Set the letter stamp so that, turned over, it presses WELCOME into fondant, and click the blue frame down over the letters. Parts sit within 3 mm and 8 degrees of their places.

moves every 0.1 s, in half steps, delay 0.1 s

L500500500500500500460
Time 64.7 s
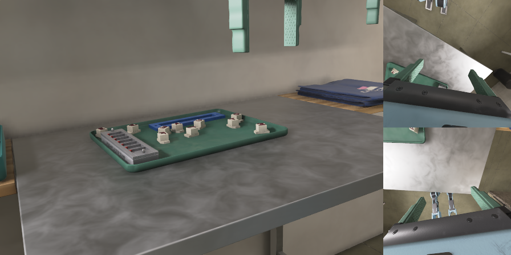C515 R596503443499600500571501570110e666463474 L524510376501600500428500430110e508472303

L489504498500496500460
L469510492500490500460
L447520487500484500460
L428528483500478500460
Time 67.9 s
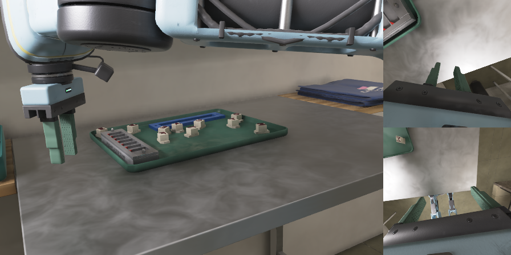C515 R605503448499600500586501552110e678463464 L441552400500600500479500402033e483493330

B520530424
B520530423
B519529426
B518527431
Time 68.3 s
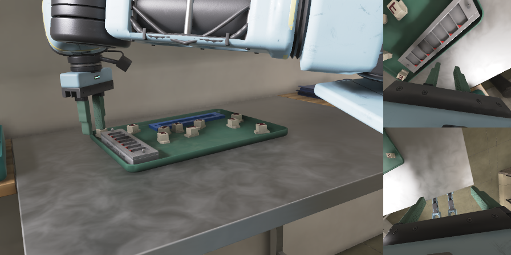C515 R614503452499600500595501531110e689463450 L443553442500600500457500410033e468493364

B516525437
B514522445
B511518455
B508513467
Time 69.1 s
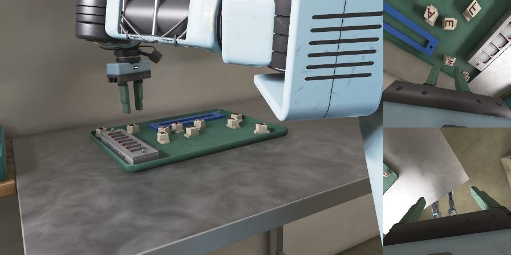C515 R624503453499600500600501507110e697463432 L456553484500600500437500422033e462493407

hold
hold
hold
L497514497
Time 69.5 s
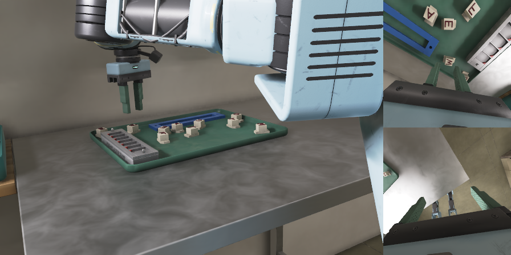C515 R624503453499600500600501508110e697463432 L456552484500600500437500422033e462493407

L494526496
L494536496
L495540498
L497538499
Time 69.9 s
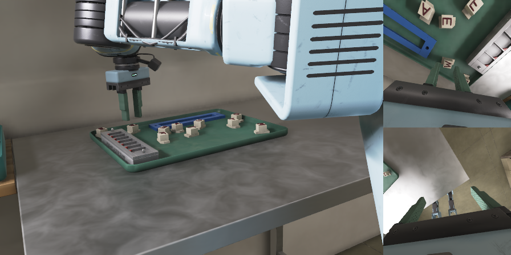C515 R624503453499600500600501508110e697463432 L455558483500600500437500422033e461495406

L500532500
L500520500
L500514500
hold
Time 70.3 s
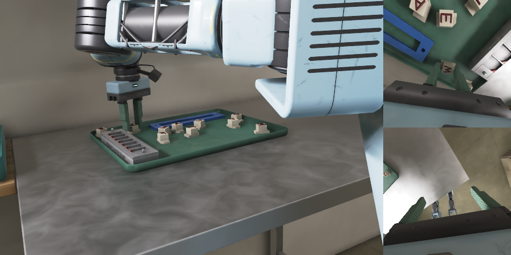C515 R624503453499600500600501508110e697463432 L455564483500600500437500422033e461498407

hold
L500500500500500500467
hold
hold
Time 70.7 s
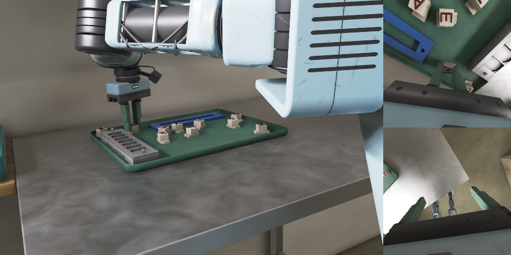C515 R624503453499600500600501508110e697463432 L455565483500600500437500422021e461498407

hold
L500498500
L500486500
L500468500
L500450500500502500500
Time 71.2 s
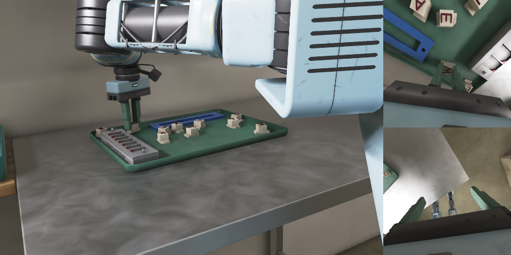C515 R624503453499600500600501508110e697463432 L455563483500600500437500422021e461498407

L501438496500506500500e497472492
L506448481500510500500
L509466461499514498500
L512484438499514498500
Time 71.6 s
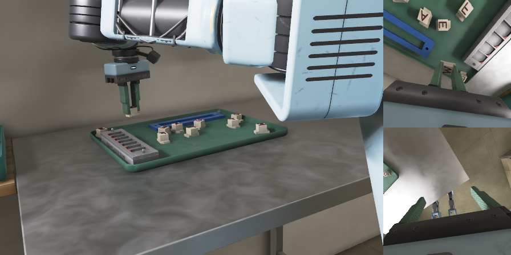C515 R624503453499600500600501508110e697463432 L456552480500600500433500426021e460493404

L515496423500514500500
L520500412498514501500
L521500410497516499500
L521500410499516498500
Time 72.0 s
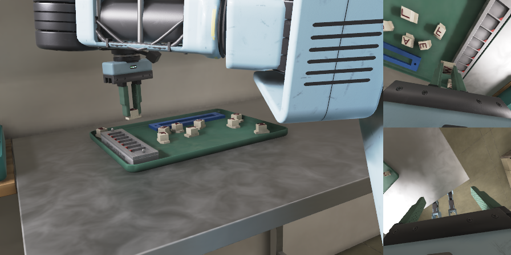C515 R624503453499600500600501508110e697463432 L459550463500600500425500433021e453495388

L520502408499514498500
L522502407500514500500
L521500410498516501500
L520502414497514499500
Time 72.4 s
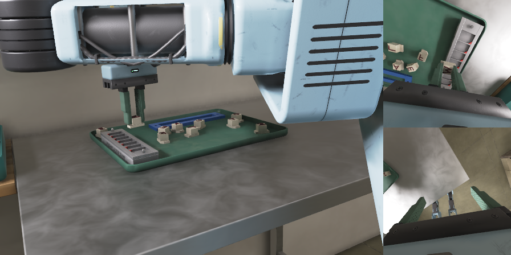C515 R624503453499600500600501508110e697463432 L464550443500600501418500442021e448500370

L517504422499512498500
L512508438499510498500
L509508459498508501500e504518464
L505512479498504501500e505514483
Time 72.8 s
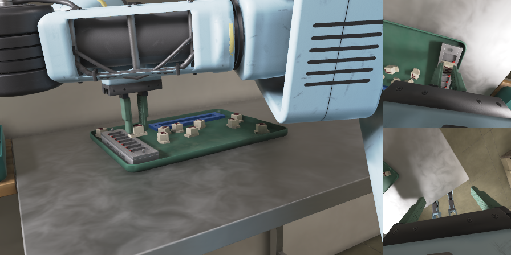C515 R624503453499600500600501508110e697463432 L467551428500600500413500450021e448504354

L502514493
L500510500
hold
hold
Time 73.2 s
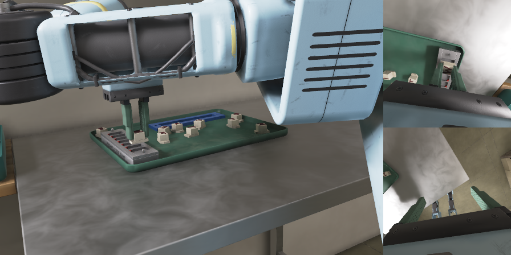C515 R624503453499600500600501508110e697463432 L467554426500600500413500451021e448506352

hold
L501510502
L501520502
L500524500
L500522500
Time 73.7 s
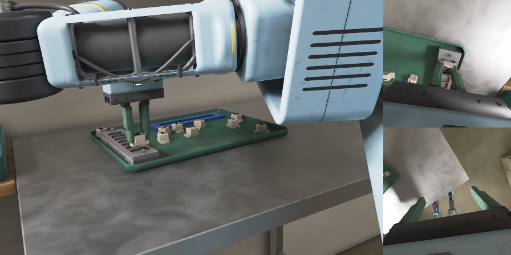C515 R624503453499600500600501508110e697463432 L467556427500600500413500451021e448506352

L500516500
L503510501500500500512
L503506501
hold
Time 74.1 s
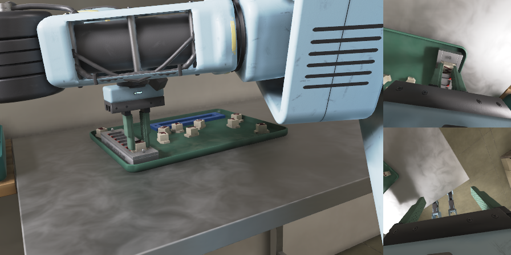C515 R624503453499600500600501508110e697463432 L467559427500600500413500451023e448506352

hold
L500496500
L500480500
L497464503500502500500
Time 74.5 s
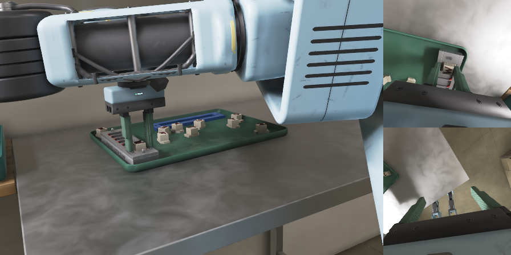C515 R624503453499600500600501508110e697463432 L468560427500600500413500451033e448506352

L489462517500512500500
L479470535500526500500
L464484555500542500500
L455496571500552500500
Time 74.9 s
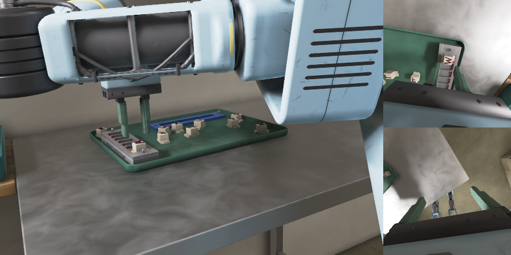C515 R624503453499600500600501508110e697463432 L465552430500600500409500459033e448504355

L450500579500558500500
L449500582500562500500
L447500583501562502500e508474576
Re499496498 L447500583501562502500e516472579
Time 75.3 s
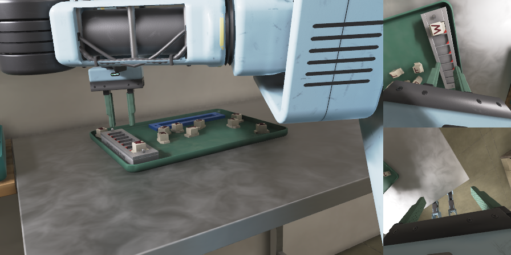C515 R624503453499600500600501508110e697463432 L455552447501600500400501500033e448500370

L447500583501564502500
L446502581501562502500
L449504578501558502500
L455512571501554502500
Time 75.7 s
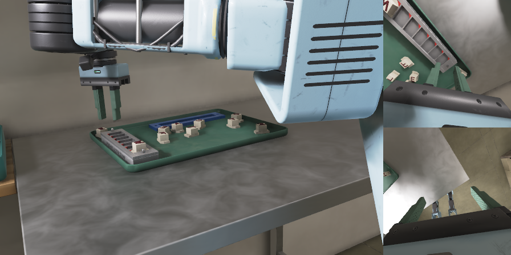C515 R624503453499600500600501508110e697462432 L444552465500600499411501546033e452495388

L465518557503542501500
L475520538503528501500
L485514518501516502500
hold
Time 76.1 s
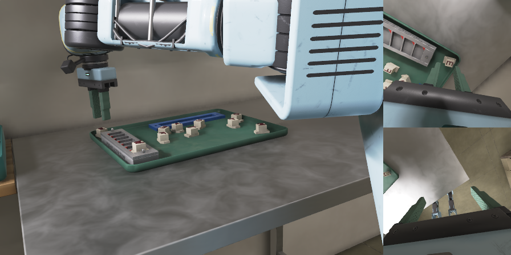C515 R624503453499600500600501508110e697462432 L436555477500600500430500571033e459496403

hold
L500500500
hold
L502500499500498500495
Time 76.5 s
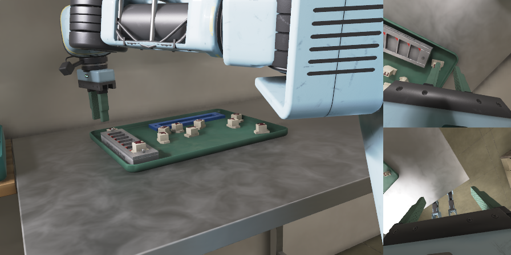C515 R624503453499600500600501508110e697462432 L435556478500600500432500573033e460496404

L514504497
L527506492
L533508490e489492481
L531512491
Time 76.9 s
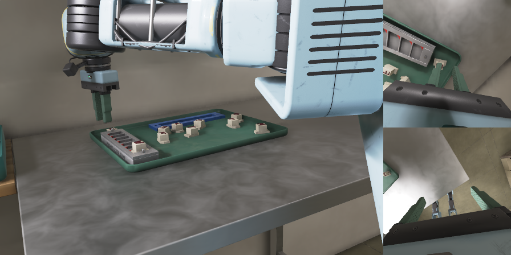C515 R624503453499600500600501508110e697462432 L438556477500600500431500573028e459497402

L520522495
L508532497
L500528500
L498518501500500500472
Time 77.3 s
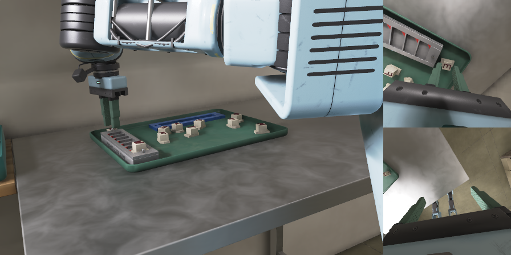C515 R624503453499600500600501508110e697462432 L443561476500600500431500572028e457497400

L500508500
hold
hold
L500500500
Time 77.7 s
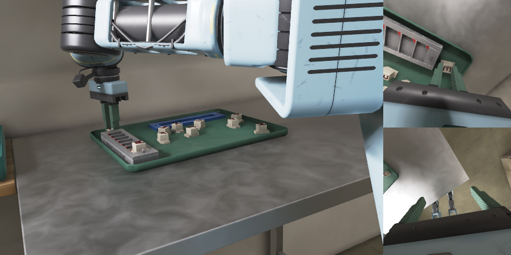C515 R624503453499600500600501508110e697462432 L443563476500600500431500572021e458498400

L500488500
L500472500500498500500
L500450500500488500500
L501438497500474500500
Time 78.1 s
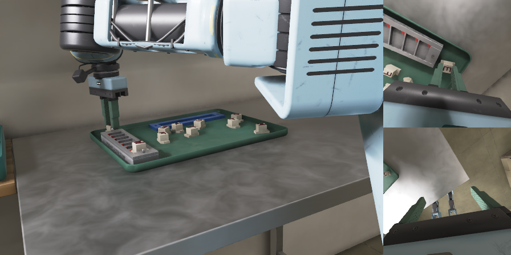C515 R624503453499600500600501508110e697462432 L443559476500600500430500571021e457497400

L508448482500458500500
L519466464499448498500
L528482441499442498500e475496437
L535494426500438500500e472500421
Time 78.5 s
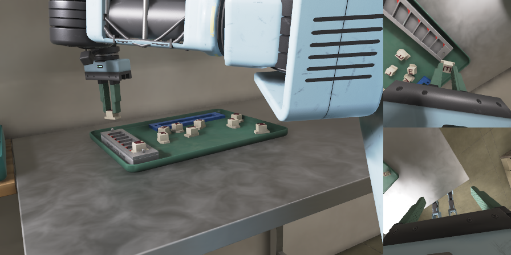C515 R624503453499600500600501508110e697462432 L445549470500600500411500545021e455494395

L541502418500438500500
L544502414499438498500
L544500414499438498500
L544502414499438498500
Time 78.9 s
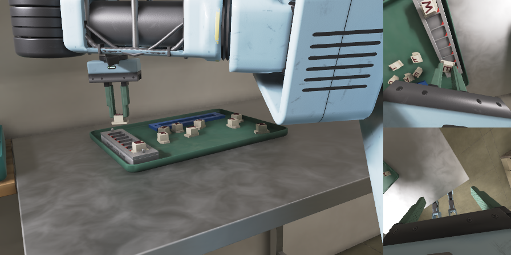C515 R624503453499600500600501508110e697463432 L454549452499600500400499500021e449496377

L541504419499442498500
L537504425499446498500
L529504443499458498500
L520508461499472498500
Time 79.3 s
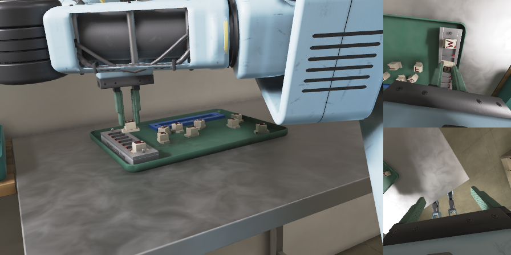C515 R624503453499600500600501508110e697462432 L462549436500600501409500459021e448502361

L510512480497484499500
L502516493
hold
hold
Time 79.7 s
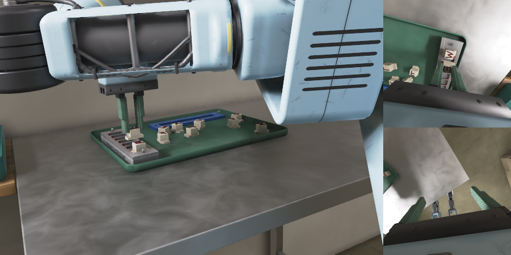C515 R624503453499600500600501508110e697462432 L464552432500600499413500450021e448504357

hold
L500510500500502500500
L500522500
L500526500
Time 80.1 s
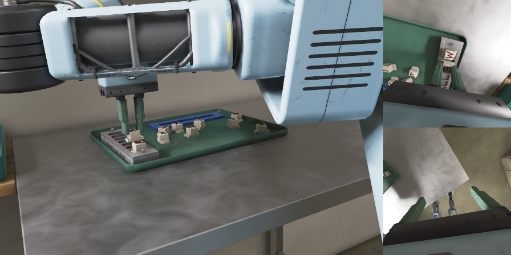C515 R624503453499600500600501508110e697462432 L464553432500600500413500451021e448504357

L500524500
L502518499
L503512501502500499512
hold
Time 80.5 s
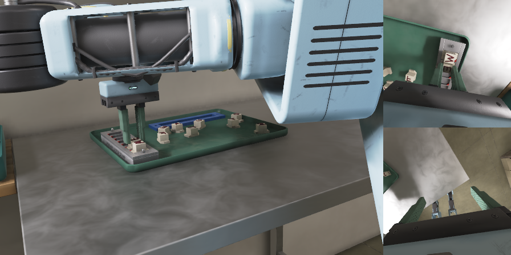C515 R624503453499600500600501508110e697462432 L464558432500600499413500451021e448504357

L501504502
hold
L500496500
L500480500
